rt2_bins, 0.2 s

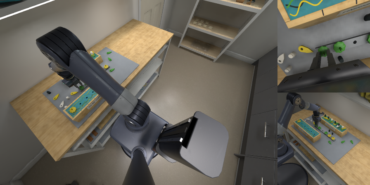R 582 48 49, 0 0 -100, -1 -100 0, 22. Base. Camera -22 101 674, 27 -39 -88, -82 -57 0

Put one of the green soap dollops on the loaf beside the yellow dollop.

0 128 128 128 128 128 128 241 128 128 128
